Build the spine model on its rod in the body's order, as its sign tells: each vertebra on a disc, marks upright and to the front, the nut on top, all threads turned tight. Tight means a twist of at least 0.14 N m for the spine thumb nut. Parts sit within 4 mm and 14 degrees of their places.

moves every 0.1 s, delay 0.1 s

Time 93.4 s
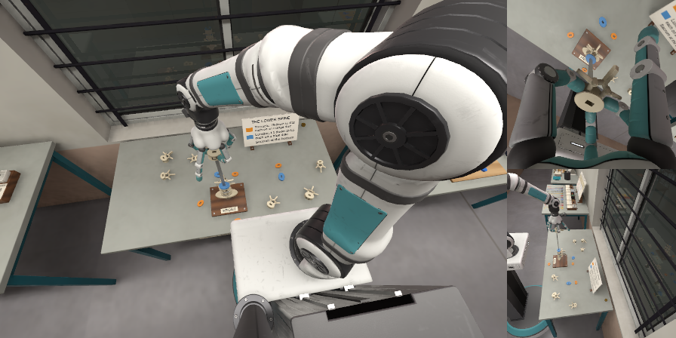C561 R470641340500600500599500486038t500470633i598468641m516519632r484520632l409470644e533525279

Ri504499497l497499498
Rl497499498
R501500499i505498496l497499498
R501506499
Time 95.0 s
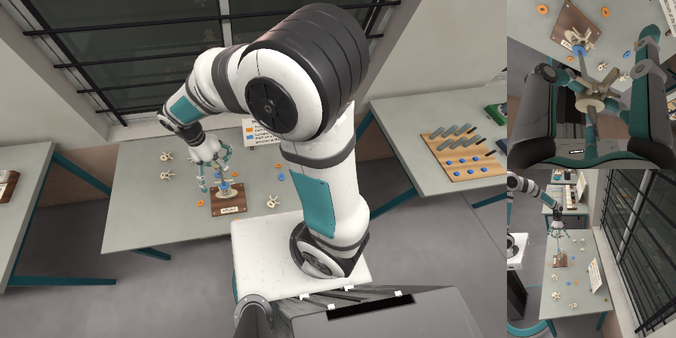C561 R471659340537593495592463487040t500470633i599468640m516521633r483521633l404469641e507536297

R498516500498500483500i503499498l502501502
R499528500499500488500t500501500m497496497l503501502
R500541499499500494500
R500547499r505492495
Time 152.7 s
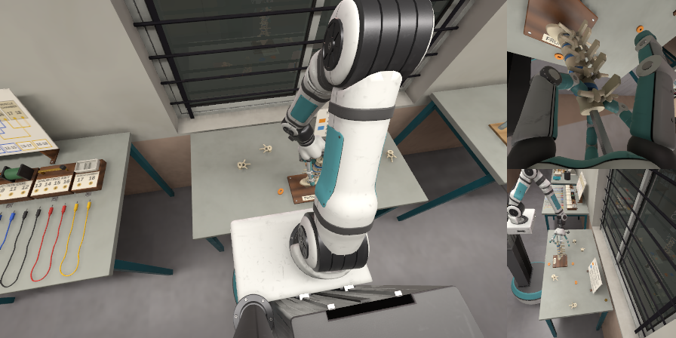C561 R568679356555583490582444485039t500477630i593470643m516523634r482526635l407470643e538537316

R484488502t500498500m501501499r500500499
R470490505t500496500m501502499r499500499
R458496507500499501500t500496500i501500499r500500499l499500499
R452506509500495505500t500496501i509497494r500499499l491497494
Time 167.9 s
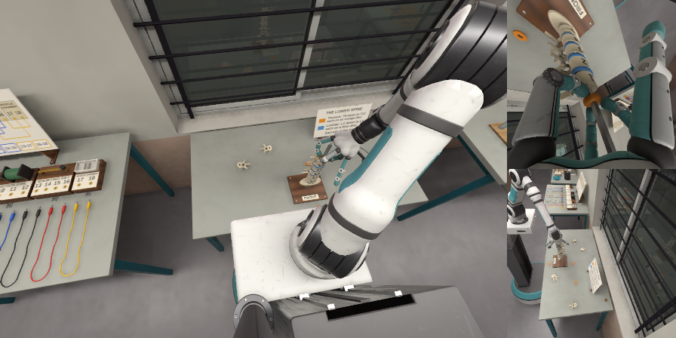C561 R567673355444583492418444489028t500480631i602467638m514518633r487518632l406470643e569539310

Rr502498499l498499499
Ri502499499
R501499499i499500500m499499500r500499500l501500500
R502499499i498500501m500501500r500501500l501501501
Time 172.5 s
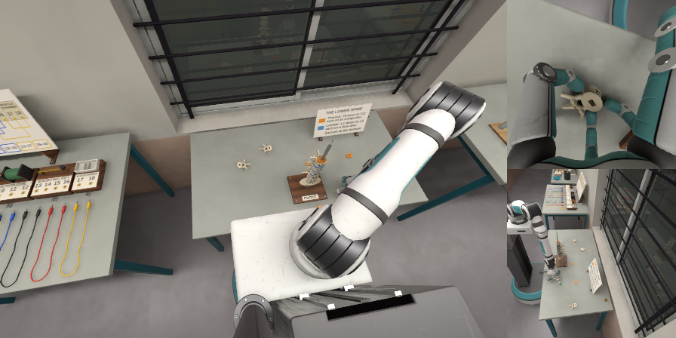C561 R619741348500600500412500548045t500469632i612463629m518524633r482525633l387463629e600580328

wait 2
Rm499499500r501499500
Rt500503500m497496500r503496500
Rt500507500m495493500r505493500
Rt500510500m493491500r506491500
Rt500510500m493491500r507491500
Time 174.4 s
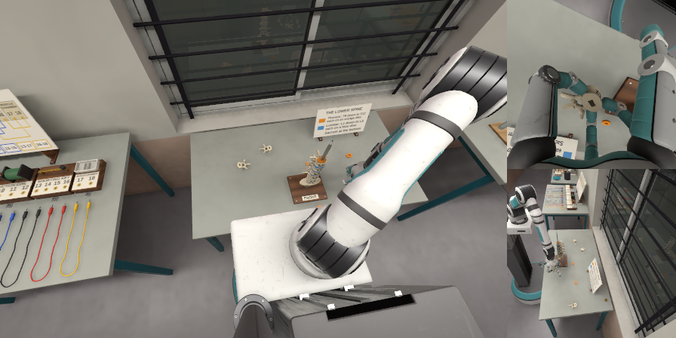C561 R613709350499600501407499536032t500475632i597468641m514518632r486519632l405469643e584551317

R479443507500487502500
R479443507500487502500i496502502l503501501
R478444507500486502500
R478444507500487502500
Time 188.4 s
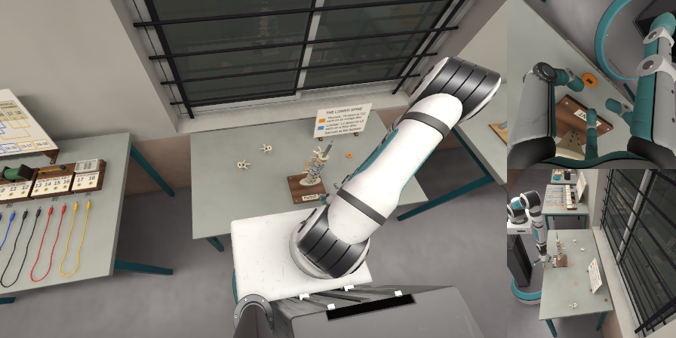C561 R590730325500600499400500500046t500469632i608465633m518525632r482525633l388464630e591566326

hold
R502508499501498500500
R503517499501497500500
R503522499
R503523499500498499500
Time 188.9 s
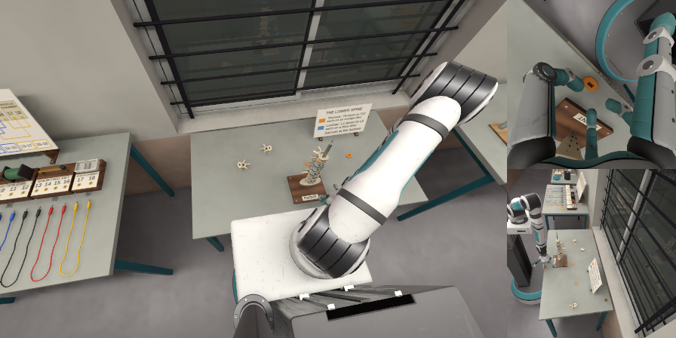C561 R591735325499600500400499498046t500469632i608465633m518525632r482525633l388464630e594572328

R502520499
R500514499
R499507499
R500502499
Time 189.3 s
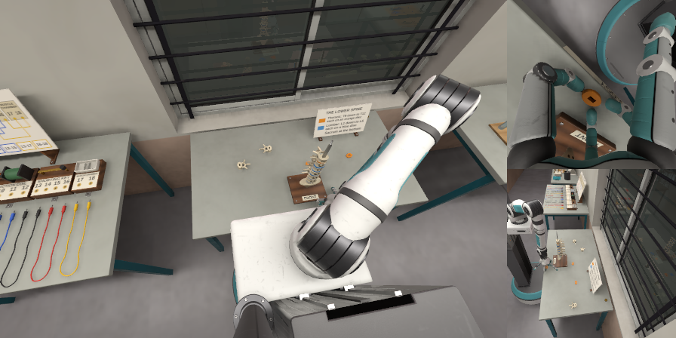C561 R591743324500600500400500496046t500469632i608465633m518525632r482525632l388464630e596579330

Ri504499496m499499500r500499500
Rt500502499i502499498m498498499r502498499l503501503
Rt500504498i499501501m497496498r503496498l506502505
Rt500503499i496502503m498497499r502497499
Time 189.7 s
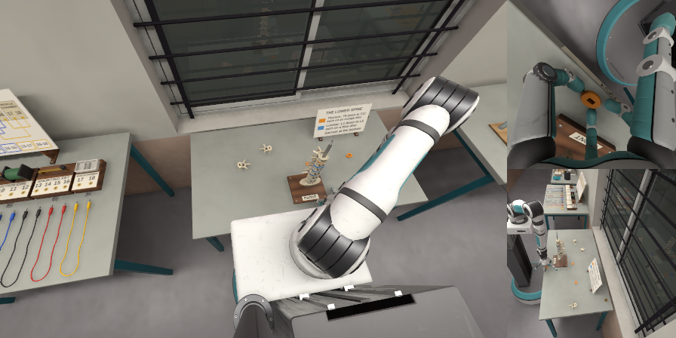C561 R591743324500600500400500496041t500471631i607465634m517523631r483523631l390464632e597579330

R500500500i495502504l506502505
Rt500502500i496501503m499498500r501498500l506502505
Ri499500501
Rl506502505
Rt500501500m499499500r501499500l506502505
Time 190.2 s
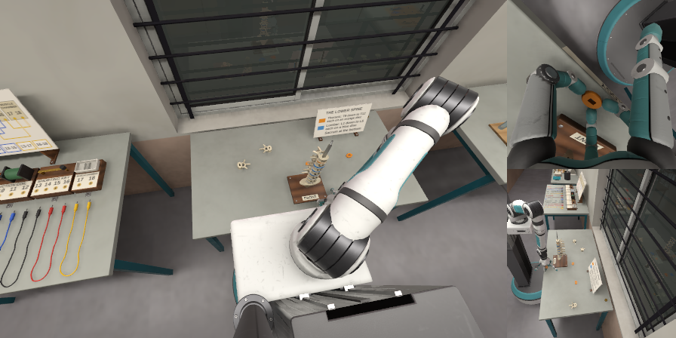C561 R591743324501600501400501496035t500474630i600467640m515520630r485520630l392465633e597579330

hold
Rt500501500
Rl506502505
R499499499t500501500i501500499r501499500
Rm499499500
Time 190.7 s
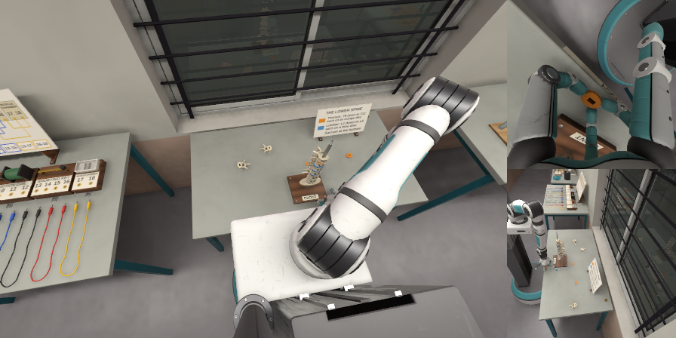C561 R591743324501600501400501496033t500475631i601467639m514519630r486519630l392465634e597579330

hold
Rt500501500i498501501
Ri497501502
Ri496501502r501499500
Rt500501500i496501502m499499500
hold
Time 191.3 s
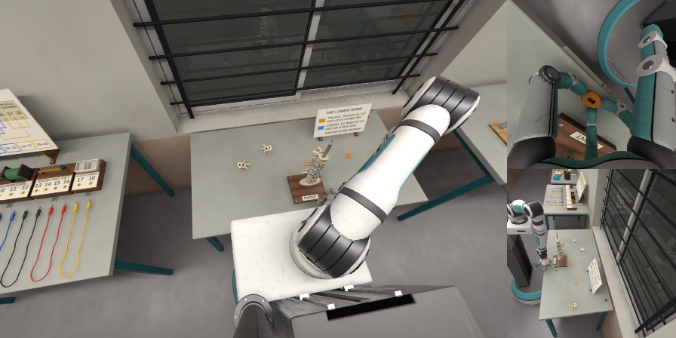C561 R591743324501600501400501496031t500476631i598469641m514519631r486519631l393466635e597579330

Ri496501502r501499500
R500500499t500502500
Rm499498500
Rr501498500
Rm498498499
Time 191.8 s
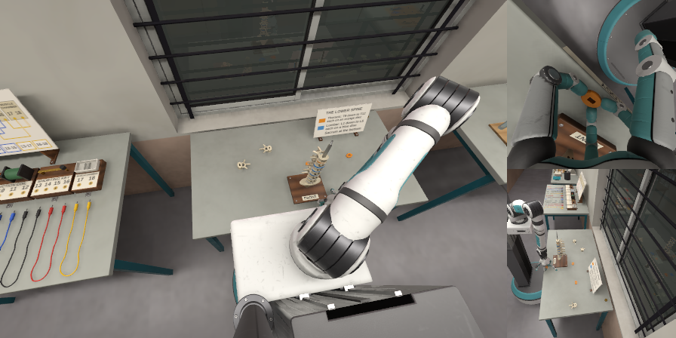C561 R591743324501600501400501496030t500477632i593470643m513518632r487518632l394466635e597579330

Rt500502499r502498499
R499500499m498498499
hold
R500499499
R500489499
R500476500
R502461504500505500500
R506451508500512500500
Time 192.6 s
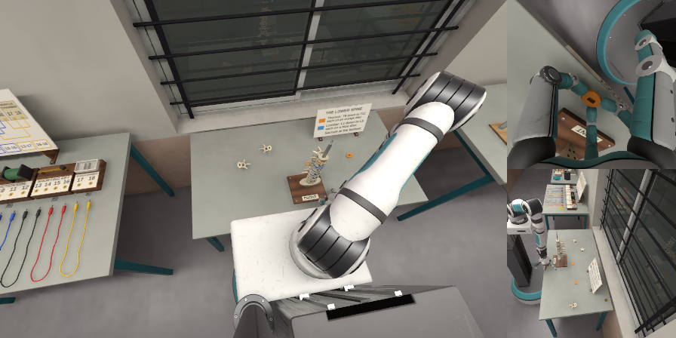C561 R591736325500600500400500497030t500477632i593470643m513518632r487518632l397467638e593569326

R512446515500521500500
R516445522500530500500
R518446526500536500500
R520448528499538500500
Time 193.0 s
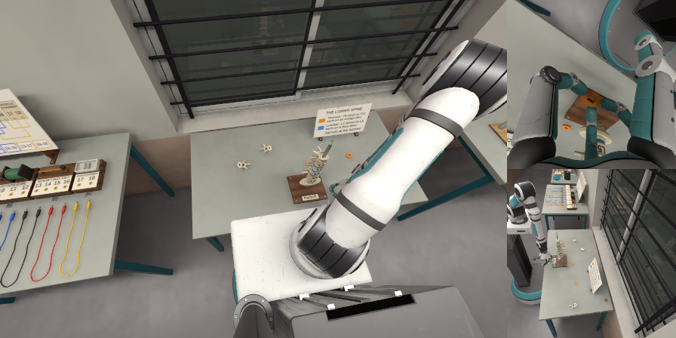C561 R597712332501600501406501533030t500477632i593470643m513518632r487518632l398467638e581548315

R521451529499539500500
R521452529499539499500
R517454527499540499500
R512455524499540500500
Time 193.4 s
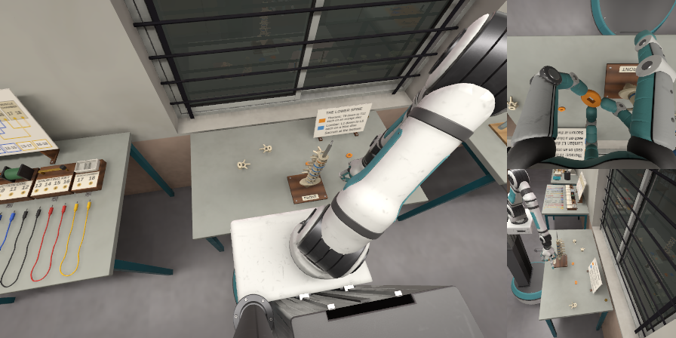C561 R606691345502600499441502581030t500477632i593470643m513518632r487518632l398467638e572538307

R507456521500539500500
R502456519500539500500
R495458515500540500500
R489459512500540500500
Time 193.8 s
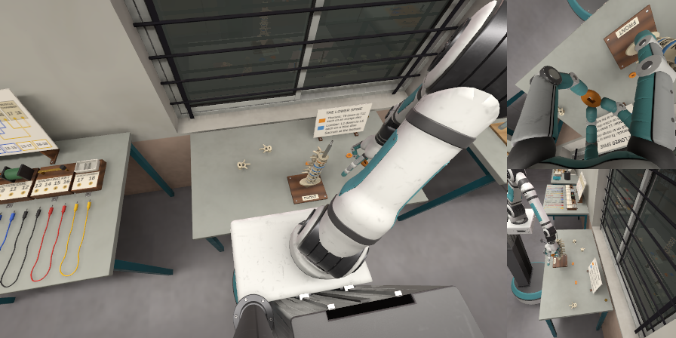C561 R608671354501600497497503600030t500477632i593470643m513518632r487518632l398467638e565533300

R482460508500539500500
R475461505500539500500
R468463501500540500500
R463464498501540500500
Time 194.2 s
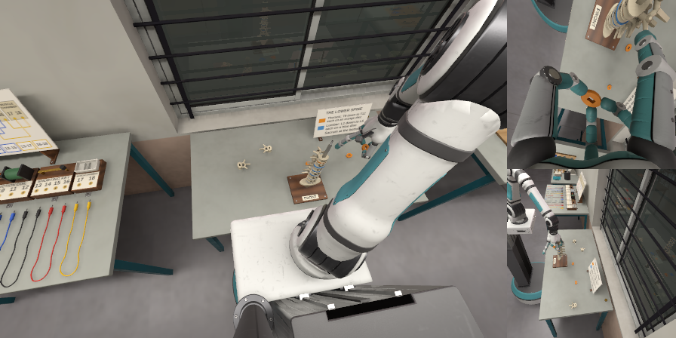C561 R599654358500600497555502584030t500477632i593470643m513518632r487518632l398467638e555527290

R459465495501540500500
R458466495501539501500
R458469495500538500500
R459474495500535500500
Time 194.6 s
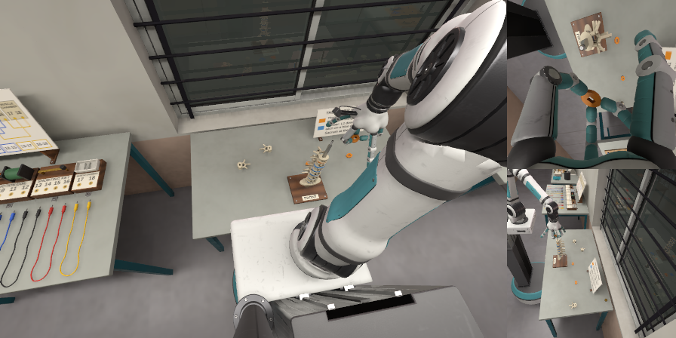C561 R581639356499600499592501538030t500477632i593470643m513518632r487518632l398467638e544524275

R466488496500527500500
R476502497500518500500
R488506499500509500500
R497503500
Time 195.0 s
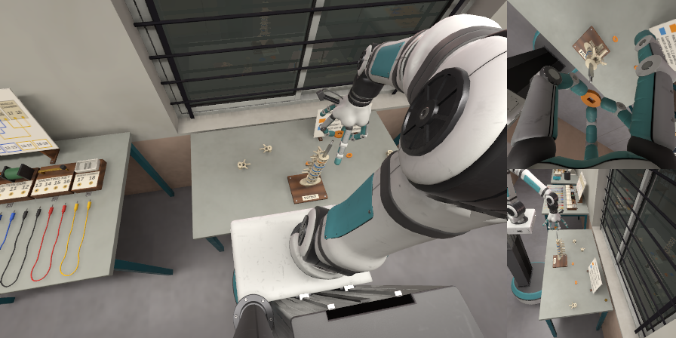C561 R568635355500600499600500503030t500477632i593470643m513518632r487518632l398467638e542524270

hold
R501500500500500501500
hold
R501501499
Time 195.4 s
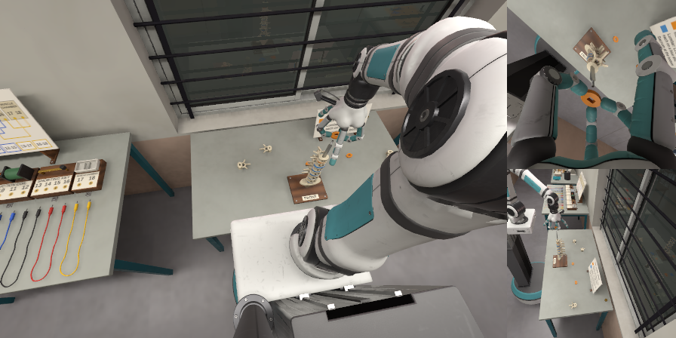C561 R568635355500600499600500502030t500477632i593470643m513518632r487518632l398467638e542524270

R501506500500503500500
R501513501501505500500
R501516501501505500500
R501514501
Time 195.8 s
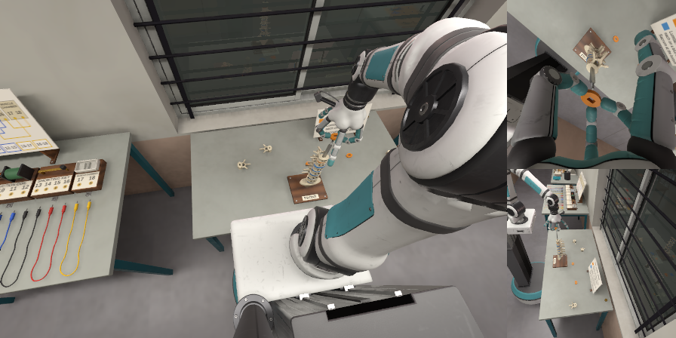C561 R568639355500600500600500497030t500477632i593470643m513518632r487518632l398467638e543524272

R501511500500501500500
R500509499500501500500
R500505499
R501502500
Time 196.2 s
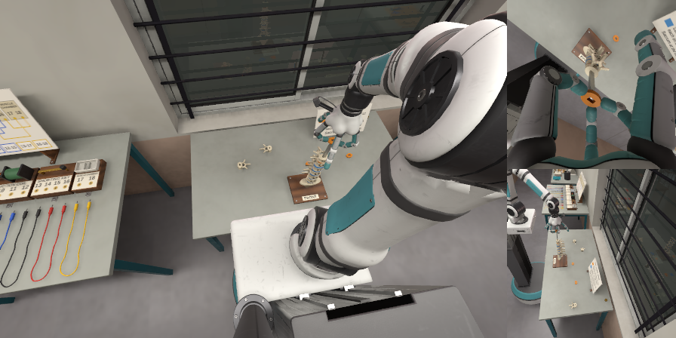C561 R568644355500600500600500495030t500477632i593470643m513518632r487518632l398467638e544524275

R501500500
hold
hold
R501505499
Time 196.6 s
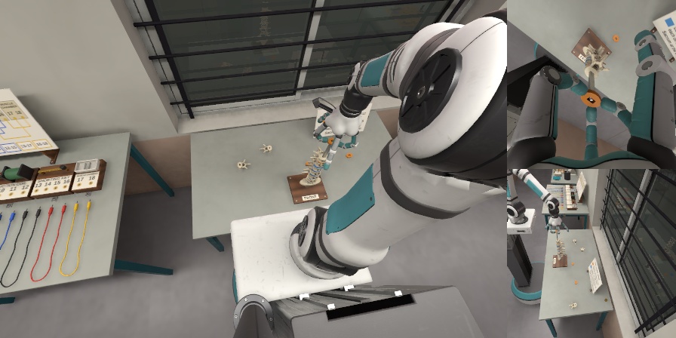C561 R568644356500600500600500495030t500477632i593470643m513518632r487518632l398467638e544524275

R501513499
R500516500500500497500
R500516500500500494500
R500515499499500490500
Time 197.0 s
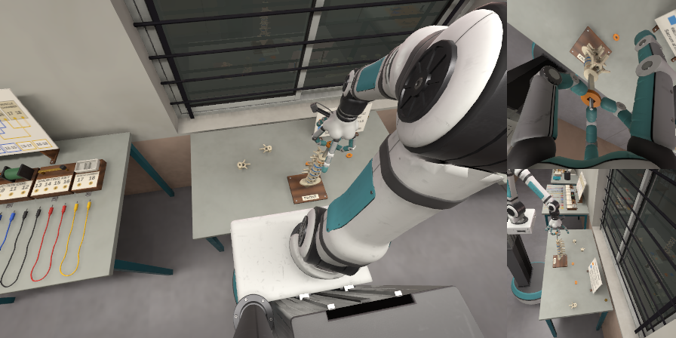C561 R568651356504600500600496495030t500477632i593470643m513518632r487518632l398467638e545524279

R500513499499500486500
R499512499500500483500
R499512499500500482500t500501500i502499499m498499499r501499500l499499499
R499513500499500482500i504499498
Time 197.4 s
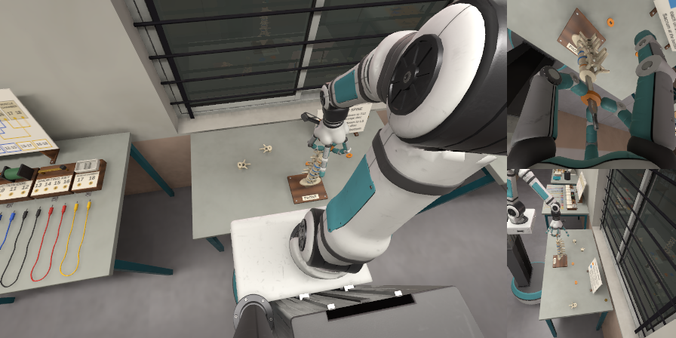C561 R568656356528596499596472495030t500477631i593470643m514518632r487518632l398467638e543525284

R499514499499500482500t500501500r501498499l498499498
R499513499499500483500i502500499m497497498r502497498l498499499
R500511499500500485500m498498499r501499500
R500511499500500489500i501500499
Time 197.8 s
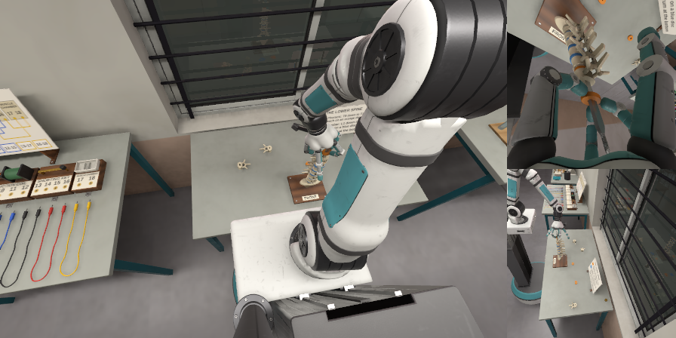C561 R568662355551586498586449496029t500477631i597469641m513518632r487518632l398467638e541528294

R500512499500500494500t500501500m498497498r501498499
R501508499500500497500i499500500r502497498l502501501
R501503499i498500501l503501502
Rt500500501i500500501r502498499
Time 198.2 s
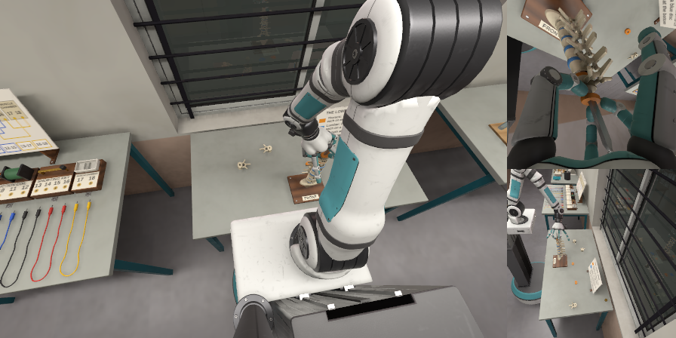C561 R568665356556582498582443496029t500478631i596469641m513518632r487518633l399467639e539529300

Ri502499499l502501501
Rm498498498
R500500499t500501500i499500500m499499499r501499499l499500500
Rt500500499m500501500r500500499
R499499499t500499500r499501500
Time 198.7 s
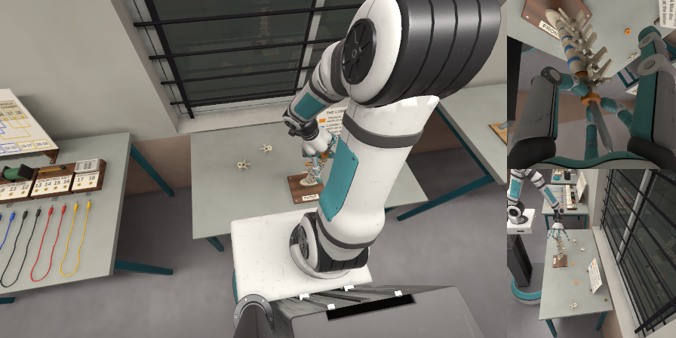C561 R568665356556583498583444496029t500478631i596469641m513518632r487519633l398467639e539529300

R499499499t500498500m501501500
R499499499t500498500m501501500r499501500
R499499499t500496501i505499497m503503500r497503500l498499498
R494495499t500495501i510497493m503505500r497504500l496499497
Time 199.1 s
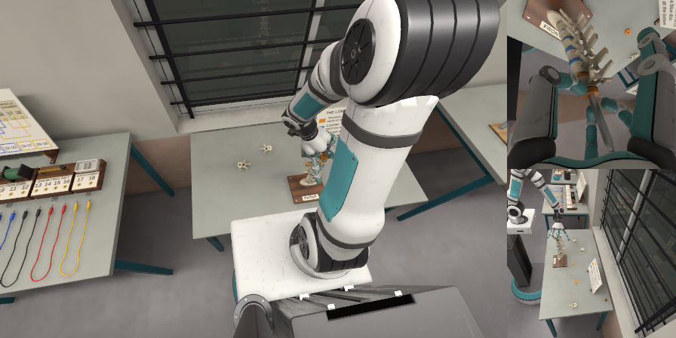C561 R567665355556583498582444496034t500475631i597468641m515520632r485520633l399467639e539529300

R487489500i513496491l495498496
R472490501i511496492l489496491
R457496502500499500500i507498494l492497493
R448505505500492503500t500499500l493498494
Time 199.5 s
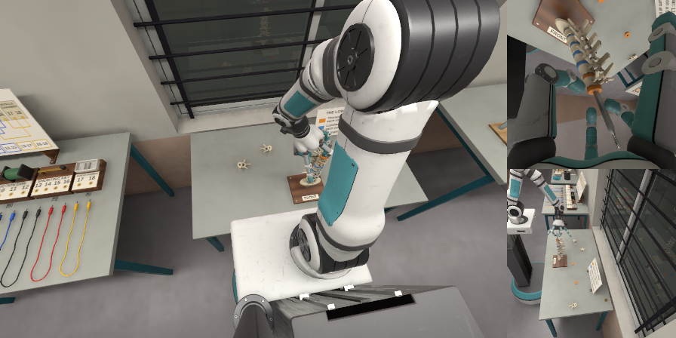C561 R555662356557582498582443496042t500471632i611464631m517524632r483523633l392465633e535529298

R447514509499483506500i501500499
R452521512498475509500i502499498l496499496
R458526515498468511500i502499498l498499498
R463530516496465512500i504499496
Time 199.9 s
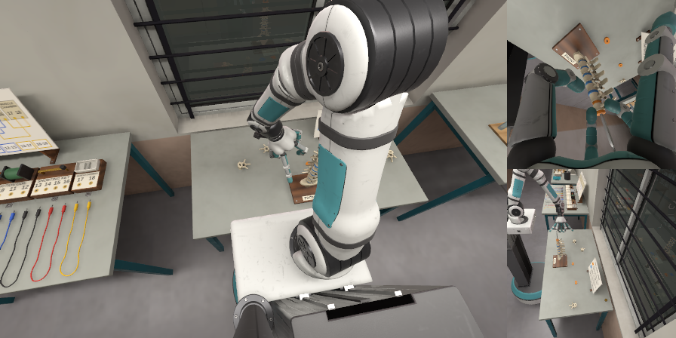C561 R533671362545588514584453527043t500471632i609465633m517524632r483523633l389464631e529531301

R464531517494464512500l498499498
R464533518493464512500l499500499
R463534518492464511500i502499498
R467532517492468508500
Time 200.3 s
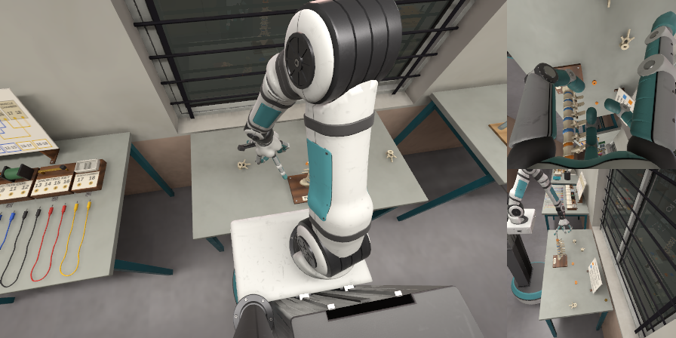C561 R516685370520596521563471572043t500471632i609465633m517524632r483523633l388463630e524536311

R472528515493473506500
R475526513494475505500i504499496
R477524512494477505500
R479522511494478505500
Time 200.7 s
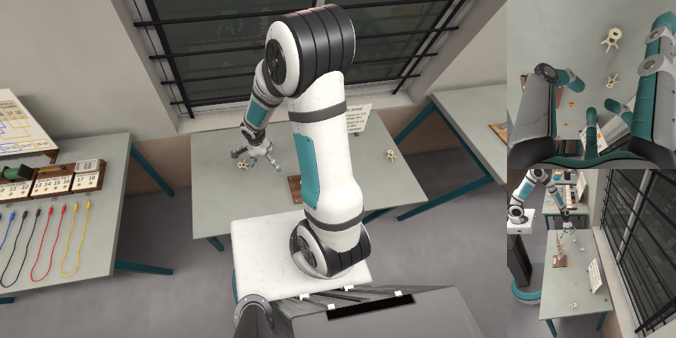C561 R503698376506599516532483593043t500471632i609465632m517524632r483523633l387464629e519545322

R481521510494479504500
R479523511494476503500
R474528514494470500500
R471534516494466498500
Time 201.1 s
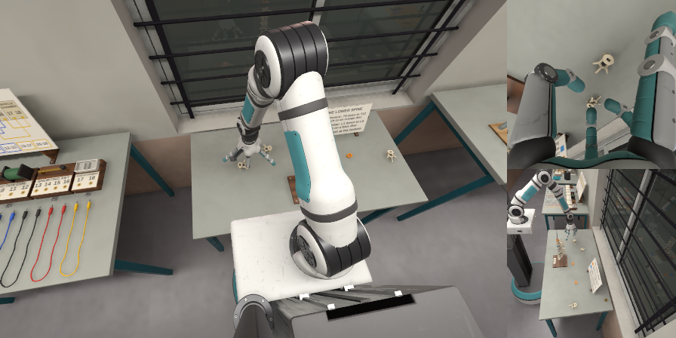C561 R493709381499600507496493600043t500471632i609465632m517524632r483523633l387464629e514557332

R473538515495468498500
R480537511496475499500
R490531505497486500500
R498522501499495500500
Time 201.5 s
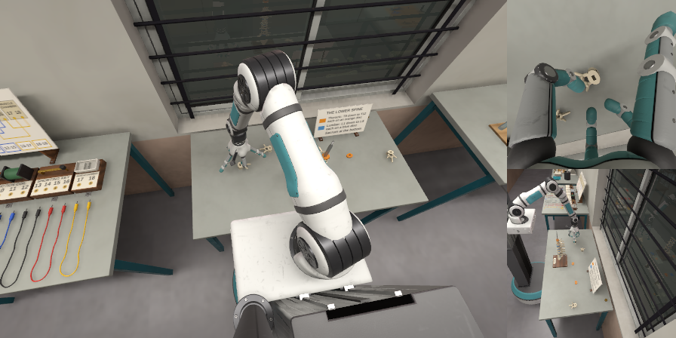C561 R484725386500600499460501592043t500471632i609465632m517524632r483523633l387464629e507574340

R501510499
R501502499
hold
hold
hold
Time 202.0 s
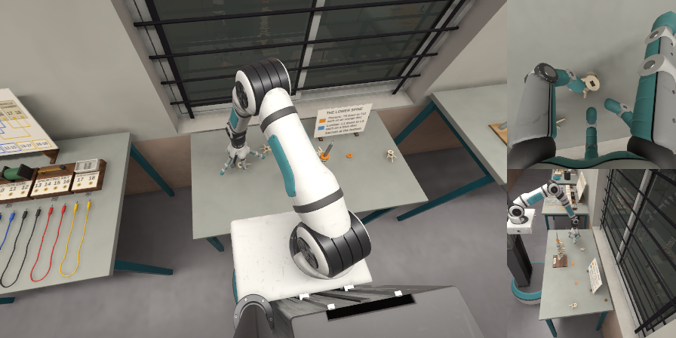C561 R484728386500600499459501591043t500471632i609465632m517524632r483523633l387464629e506576341

hold
R501498500
R502498500
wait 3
R500508499
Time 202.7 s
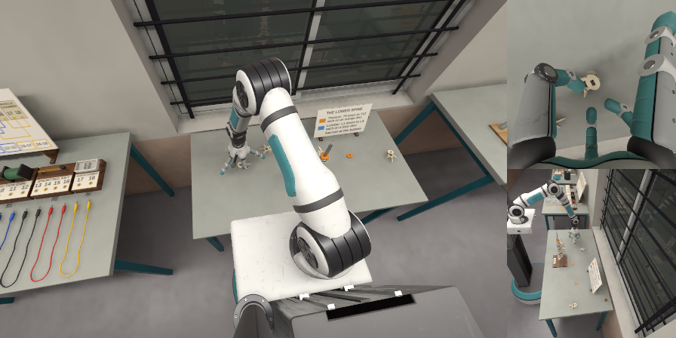C561 R484728386500600499459501591043t500471632i609465632m517524632r483523633l387464629e507576341

R500517498501499501500
R500523497
R500523497
R500520498
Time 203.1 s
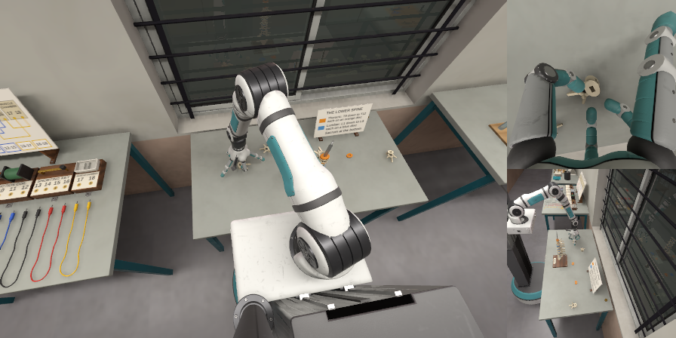C561 R484736385500600500458500591043t500471632i609465632m517524632r483523633l387464629e505583344

R501514499
R501507499
hold
R501499500
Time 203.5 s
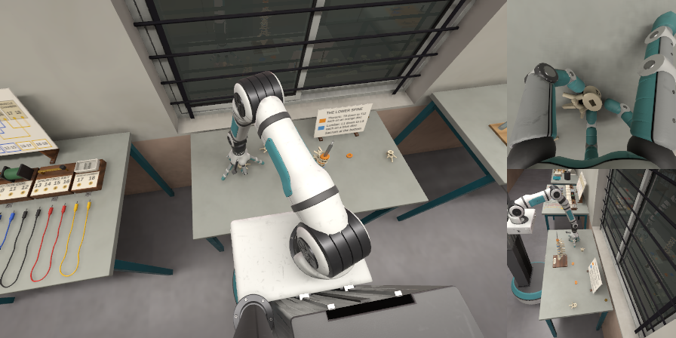C561 R484741385500600500458500591043t500471632i609465632m517524632r483523633l387464629e504587345

hold
Rt500502500m499499500r502498499
Rt500505500m497496500r504495499
Rt500509500m495493500r505492499
Rt500510501m494491500r506491500
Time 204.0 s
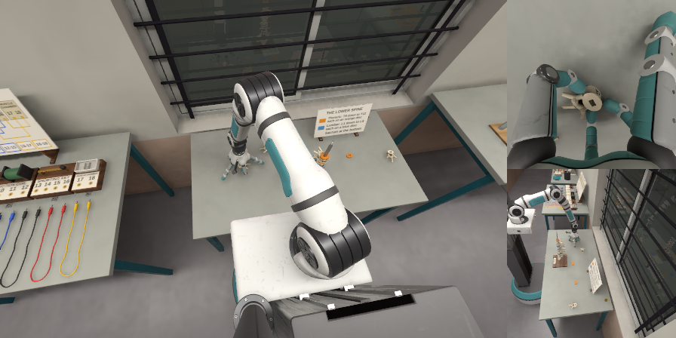C561 R484741385500600500458500591033t500476632i609465632m515521633r486519633l387464629e504587345

Rt500510500m494491500r503496500
Rt500500498m500499498r501499498
Rt500501496i501499499m499498496r502498496l504501503
Rt500504494i498500502m497496494r504496495l506502505
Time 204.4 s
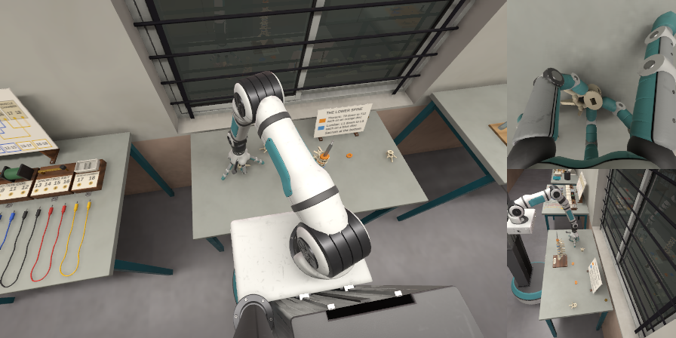C561 R484741385500600500458500591030t500477633i609465633m514519633r487518633l388464630e504587345

R501497499t500504496i495501504r503497497l506502505
R501486499t500505497i493502505m497496498r503496498l506502505
R501472499500499500500i494502505l506502505
R506459497500496500500i494502504l506502504
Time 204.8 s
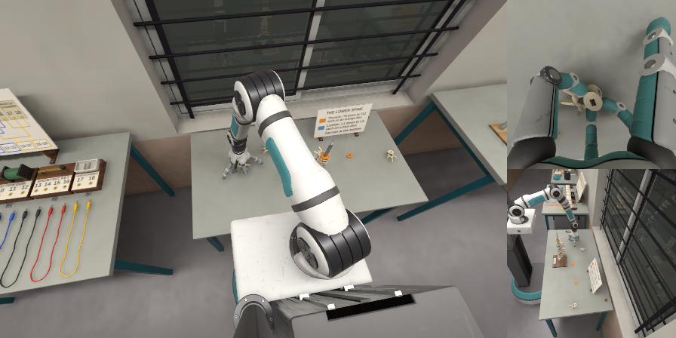C561 R484735385500600500458500591029t500477632i603466638m513518632r487517632l396466636e505582343

R513450495500492500500i494502504l506502504
R521447492500487500500i496501502l506502504
R528447489499483500500i496501503l507502504
R533449487499480499500i496502502l507502504
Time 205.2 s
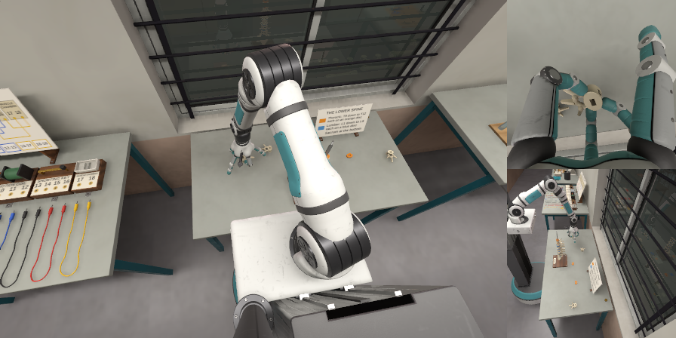C561 R492713382499600500442499581029t500477632i598468641m513518632r487517633l403469641e513562335

R536450486499478499500i497501502l506502503
R536451485499477499500i500501500l505502503
R536451486499478499500i499500501r504496497l504501502
R536451486498479498500
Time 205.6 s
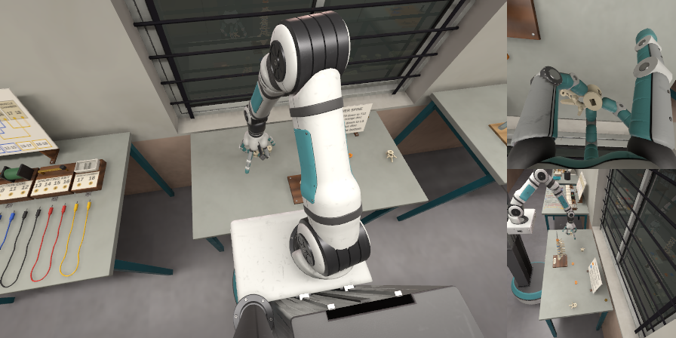C561 R507691376500600500418500557029t500477632i595469643m513518632r487517633l410471645e525544322

R536451486499480498500i499500500
R537451485499480498500i502499498m497497498
R538452485499481499500i502499499
R539453486499481499500i498501501
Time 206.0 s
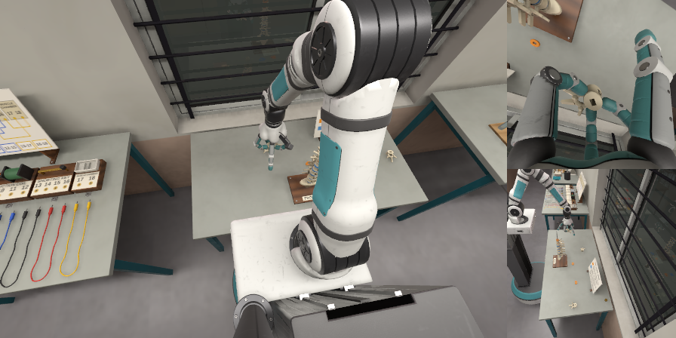C561 R523670370502600499405502530029t500477632i596469642m514518632r487517633l411471645e535531304

R541455486499481499500i498501501
R543456485500480500500i501500499
R544458485500480501500i500500499
R546459485499480501500i498501501
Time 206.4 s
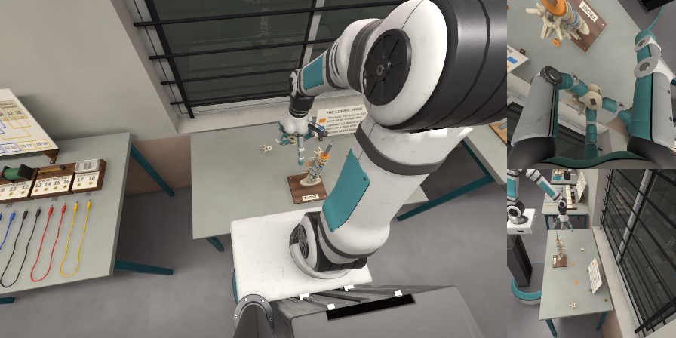C561 R541651364502600500400502501029t500477632i595469643m514518632r487517632l411471645e542525284

R546461486499481500500
R545464487500482500500i496501502
R542468488499483501500
R533479491499486501500
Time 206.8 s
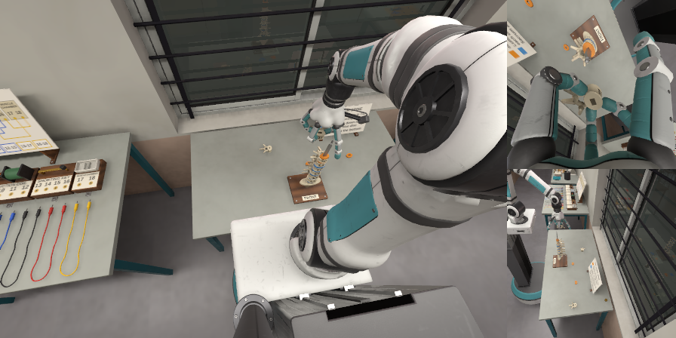C561 R560636358500600500404500473029t500477632i590471645m514518632r487517632l411471645e542524271

R522491495499490500500
R512497498
hold
hold
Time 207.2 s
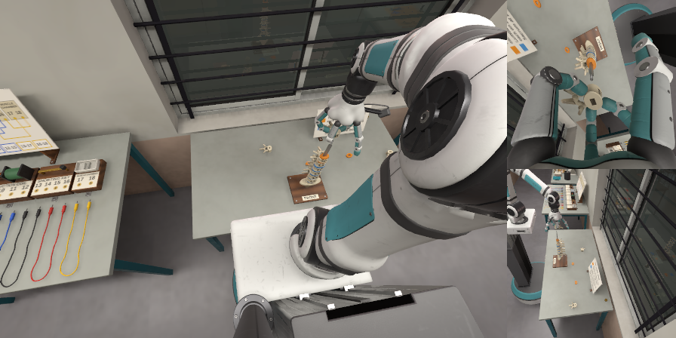C561 R566633356500600499407499464029t500477632i590471645m514518632r487517632l411471645e542524270

hold
hold
hold
R501500500
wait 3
R502507499501496500500t500504498r504497497
R504513499501493500500r504498497
